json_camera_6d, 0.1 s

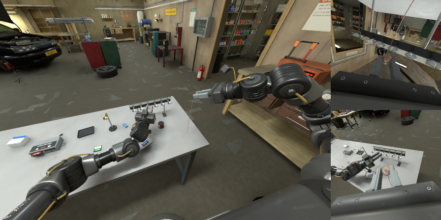R 151 -71 520, -72 2 70, 59 -52 62, 21. L -102 -17 712, 13 -64 76, -99 -8 10, 21. Base. Camera 624, 0 -76 -65
{"right": {"position": [0.151, -0.071, 0.520], "rotation": [-0.379, -0.851, -0.363, 0.587, -0.525, 0.616], "gripper": 0.021}, "left": {"position": [-0.102, -0.017, 0.712], "rotation": [0.001, 0.763, 0.647, -0.991, -0.085, 0.102], "gripper": 0.021}, "base": [0.000, 0.000, 0.000]}

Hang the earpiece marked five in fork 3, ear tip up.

{"right": {"position": [0.150, -0.071, 0.520], "rotation": [-0.380, -0.851, -0.364, 0.587, -0.525, 0.616], "gripper": 0.018}, "left": {"position": [-0.105, -0.023, 0.719], "rotation": [0.000, 0.763, 0.646, -0.991, -0.086, 0.103], "gripper": 0.018}, "base": [0.000, 0.000, 0.000]}
